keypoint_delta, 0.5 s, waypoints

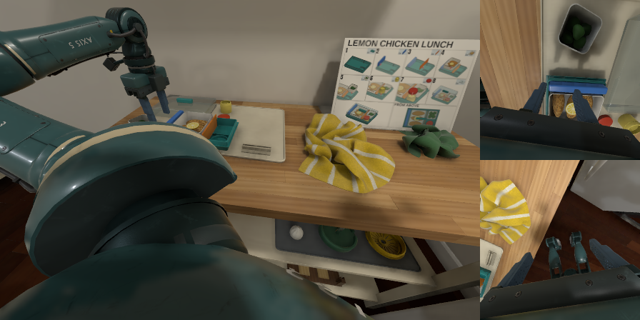R 337 74 106, 0 100 0, 53 0 -85, 110. L -251 225 465, -1 100 2, 35 -2 94, 51. Base. Head 58 42. Camera 322, 0 67 74, 100 0 0

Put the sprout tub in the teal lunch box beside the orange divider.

R500500500 L405508552525504514465497471
